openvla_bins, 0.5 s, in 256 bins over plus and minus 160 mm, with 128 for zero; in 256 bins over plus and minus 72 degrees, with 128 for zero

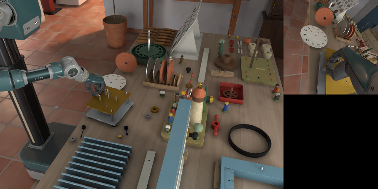R -221 -9 1192, 2 78 62, 76 -42 50, 12, tips 15 34 123, 24 56 124, 8 66 125, -10 42 56, -22 42 51. Base. Camera 1622, -2 -79 -62

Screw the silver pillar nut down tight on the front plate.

125 125 131 129 127 127 0 128 128 128 128 128 128 128 128 128 128 129 127 128 128 128 128 128 128
